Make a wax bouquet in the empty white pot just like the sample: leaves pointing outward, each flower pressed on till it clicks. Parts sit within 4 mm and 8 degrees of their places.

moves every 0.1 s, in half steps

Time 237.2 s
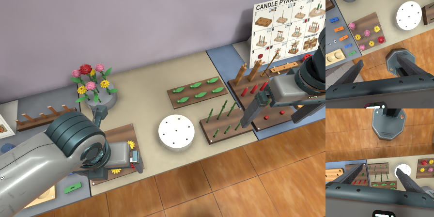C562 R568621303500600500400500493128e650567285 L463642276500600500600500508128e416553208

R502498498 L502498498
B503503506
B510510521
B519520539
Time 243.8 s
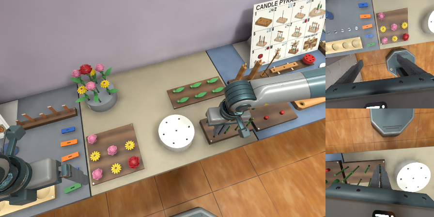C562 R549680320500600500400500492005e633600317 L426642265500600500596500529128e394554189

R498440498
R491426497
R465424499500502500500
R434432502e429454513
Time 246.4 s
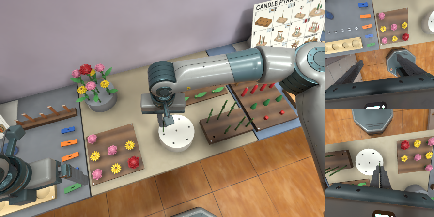C562 R496664322499600499400499498005e582590322 L426642265500600500596500529128e394553189

R503510491
R503512493
R501512496
R501514496
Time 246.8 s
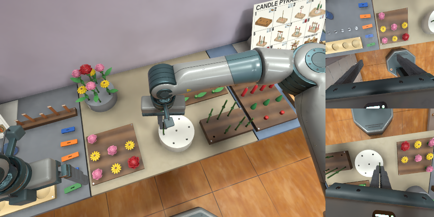C562 R496666321498600498400498498005e582591322 L426642265500600500596500529128e394553189

R502514498
R502514498
R502512500
R502514498
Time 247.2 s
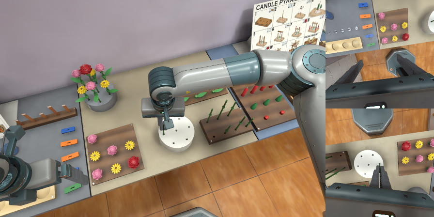C562 R496669320499600498400499498005e582593323 L426642265500600500596500529128e394553189

R502514498
R502514498
R502514498
R502512500
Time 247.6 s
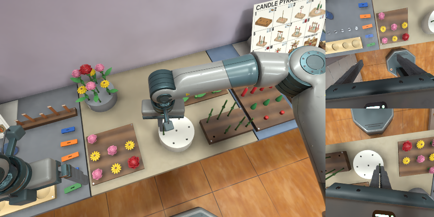C562 R496671320499600499400499498005e582594323 L426642265500600500596500529128e394553189

R502514500
R502514500
R502514500
R502514500
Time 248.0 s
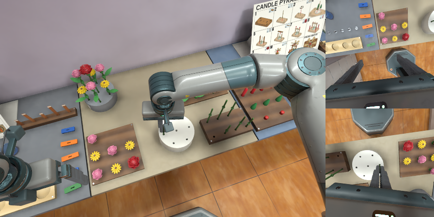C562 R496673320499600498400499498005e582596323 L426642265500600500596500529128e394553189

R500514500
R500514498
R500510498
hold
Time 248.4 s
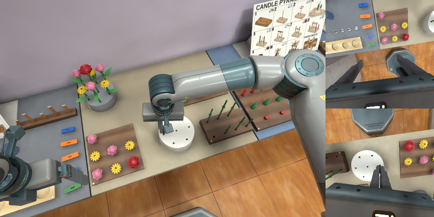C562 R496676320499600498400499498005e581597323 L426642265500600500596500529128e394553189

R502502500
hold
hold
R502500500500500502517
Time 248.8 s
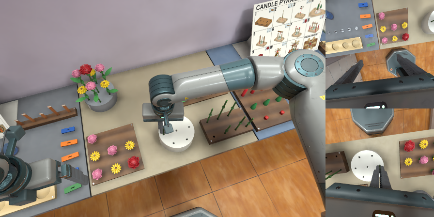C562 R496676320499600498400499498005e581597323 L426642265500600500596500529128e394553189

hold
hold
hold
R502488498
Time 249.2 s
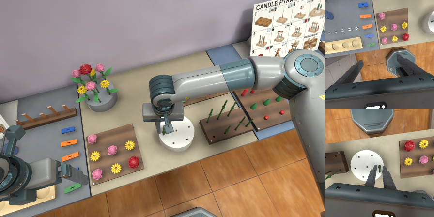C562 R496676321498600498400498498022e582597323 L426642265500600500596500529128e394553189

R502472498e497482496
R504450499e501470494
R506428499e505458491
R521420505e517456491
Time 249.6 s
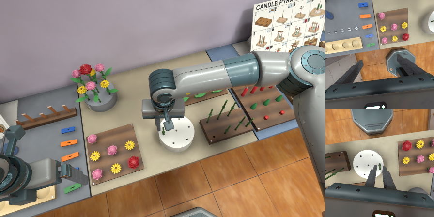C562 R496669321498600498400498498022e582593323 L426642265500600500596500529128e394553189

R542424512
R574440523500498498500
R604458534500496500500
R626474543502494498500
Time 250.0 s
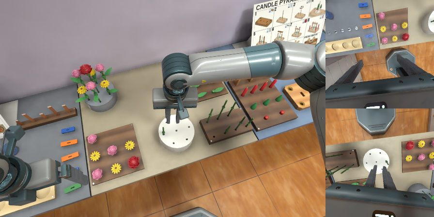C562 R508660324498600499400498497022e591588322 L426642265500600500596500529128e394554189

R639482545
R641484547502494498500e626500489
R641484547
R632488544502496498500
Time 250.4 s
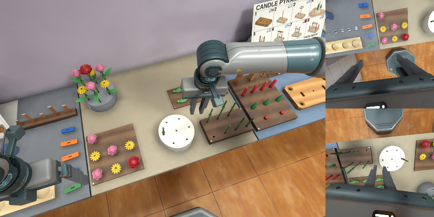C562 R529657332499600500400499494022e612588321 L426642265500600500596500529128e394554189

R619496538500496498500
R594508530
R562518519
R532522509
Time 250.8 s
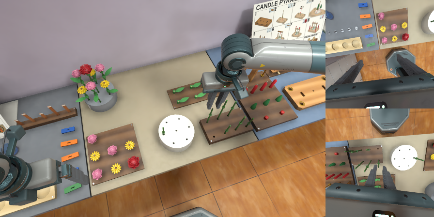C562 R543659337499600499400499492022e626591318 L426642265500600500596500529128e394554189

R512520502
R504512499502500500500
hold
hold
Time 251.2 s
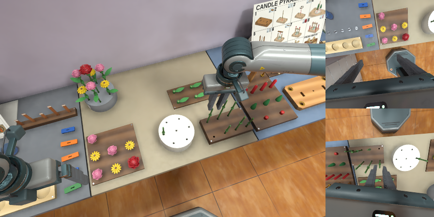C562 R544661337500600500400500492022e627592318 L426642265500600500596500529128e394554189

hold
R500514500
R500530502
R500550502e493522507
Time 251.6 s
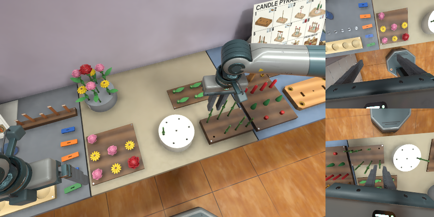C562 R544662337500600500400500492022e627593318 L426642265500600500596500529128e394554189

R500560502500500498500
R500556500
R502544500
R502530498
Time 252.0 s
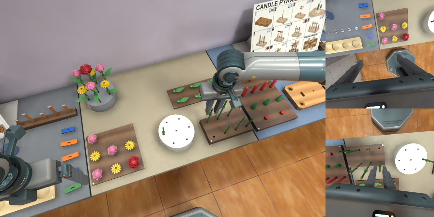C562 R544672338501600500400501492022e626597319 L426642265500600500596500529128e394554189

R502520498
hold
R502504498500500500478
hold
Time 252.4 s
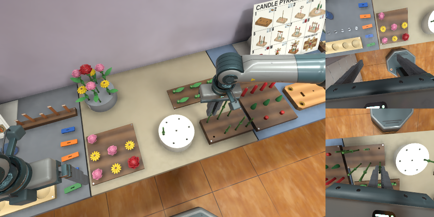C562 R544674338500600500400500492005e626598320 L426642265500600500596500529128e394554189

hold
hold
R504496497
R504480497
R502462498
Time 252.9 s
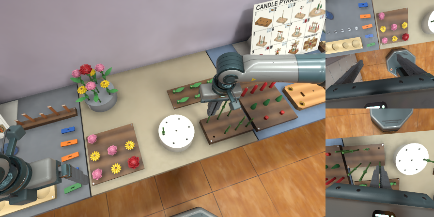C562 R544673338500600500400500492005e627598319 L426642265500600500596500529128e394554189

R498436498
R488420498500500500500
R459418496e456456503
R426430495500502502500e427458509
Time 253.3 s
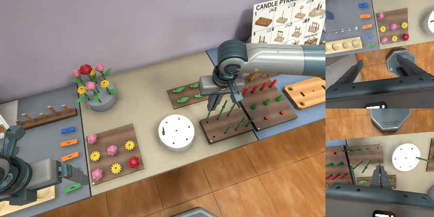C562 R541662338500600500400500492005e625593319 L426642265500600500596500529128e394554189

R392446494500504502500e395462514
R368460494502506502500
R355468492502508502500
R353474490
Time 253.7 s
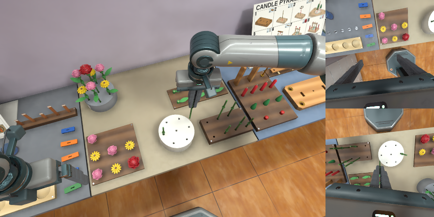C562 R520655337500600500400500496005e607588321 L426642265500600500596500529128e394554189

R365480491503506504500
R383488492503504504500
R414498493
R443506495
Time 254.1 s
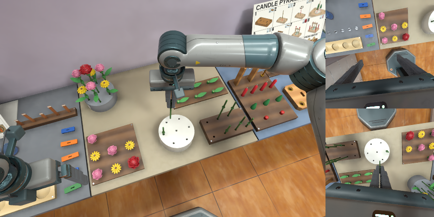C562 R502654336499600501400499498005e588587321 L426642265500600500596500529128e394554189

R471512496
R488512498
hold
hold
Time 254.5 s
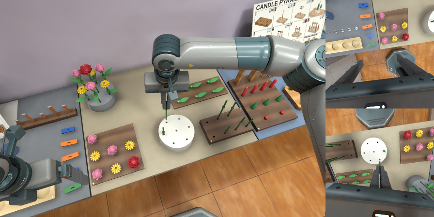C562 R499656336499600501400499498005e585588321 L426642265500600500596500529128e394553189

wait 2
R504500497
R503502495e498496498
R503506493502500500500
R503506491504500499500
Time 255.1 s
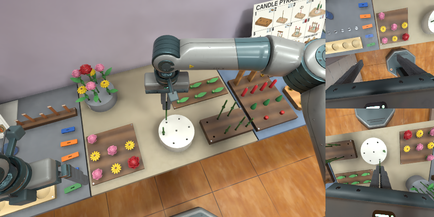C562 R499656336499600501400499498005e585587321 L426642265500600500596500529128e394554189

R502508490506500499500
R502508490
R505510491
R503512491502500500500
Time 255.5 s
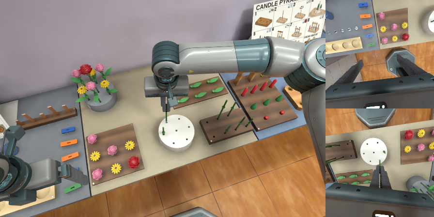C562 R499658334499600504400499498005e585587321 L426642265500600500596500529128e394554189

R503514495
R502514498
R502514498
R502514498
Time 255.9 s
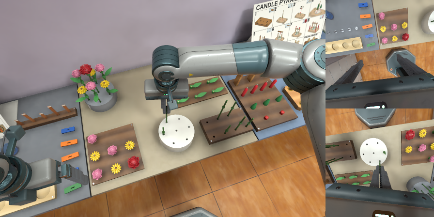C562 R499660334500600504400500498005e584588322 L426642265500600500596500529128e394554189

R504514497
R504514497
R502514498500500502500
R502514500
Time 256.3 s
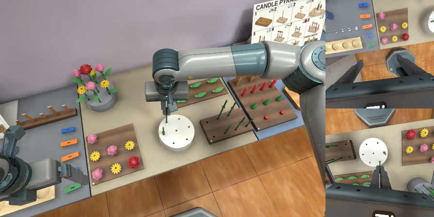C562 R499663334499600505400499498005e585589322 L426642265500600500596500529128e394554189

R502514500
R502514500
R502514498
R502514498
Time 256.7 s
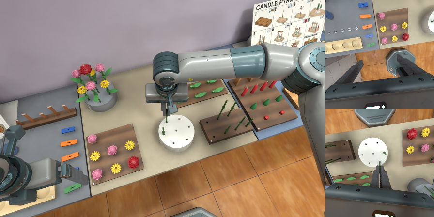C562 R499665334499600505400499498005e585591322 L426642265500600500596500529128e394554189

R502514498
R502514500
R502514500
R502512500500500500517
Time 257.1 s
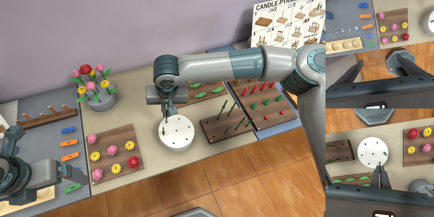C562 R499668334499600505400499498005e585592323 L426642265500600500596500529128e394554189

R502508498
hold
hold
hold
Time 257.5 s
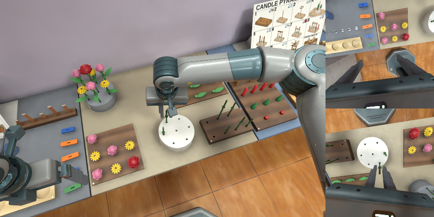C562 R499669334499600505400499498022e584593323 L426642265500600500596500529128e394554189

hold
R504478499
R504454499
R508420501
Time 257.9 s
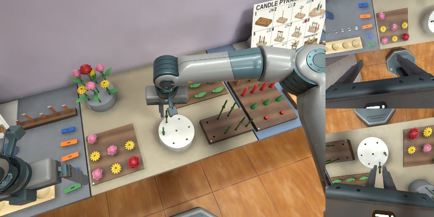C562 R499667334499600505400499498022e585592323 L426642265500600500596500529128e394554189

R518396501
R548390507
R580400510498498500500e571452489
R616426516e604466490
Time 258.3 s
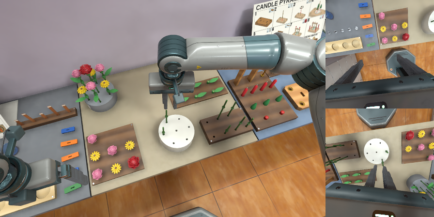C562 R505651335499600505400499498022e590584321 L425642265500600500596500529128e394554189

R641450521496496499500e624482491
R655476522496496499500e636502489
R660492524496496499500e640514486
R662508526496496499500e641522480
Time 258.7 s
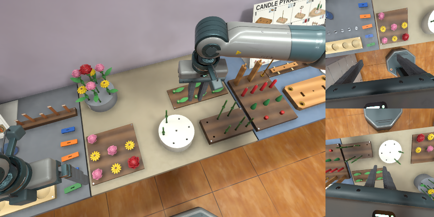C562 R527645338499600503400499496022e611582319 L426642265500600500596500529128e394554189

R662516526496496499500
R662528524496496499500
R655538522496496499500
R639552521
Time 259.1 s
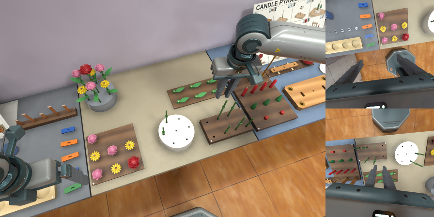C562 R552649343499600501400499493022e633588314 L426642265500600500596500529128e394554189

R616562516498498498500
R578562510
R545556505e531528491
R518540501
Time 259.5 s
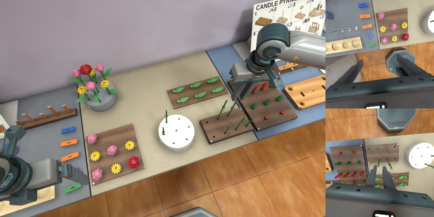C562 R567659345499600500400499492022e645595311 L426642265500600500596500529128e394554189

R506526499
hold
hold
hold
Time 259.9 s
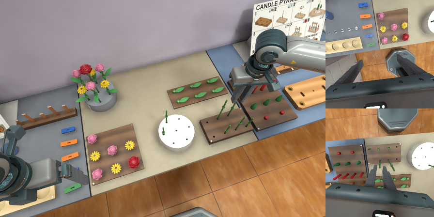C562 R568662345500600500400499492022e646596311 L426642265500600500596500529128e394553189

R502500498
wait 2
R500512500
R500526500500498498500
R500544500
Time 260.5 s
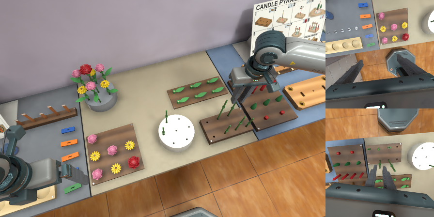C562 R568664345500600500400500492022e646597311 L426642265500600500596500529128e394553189

R500554500
R500550500
R500540500
R502526498
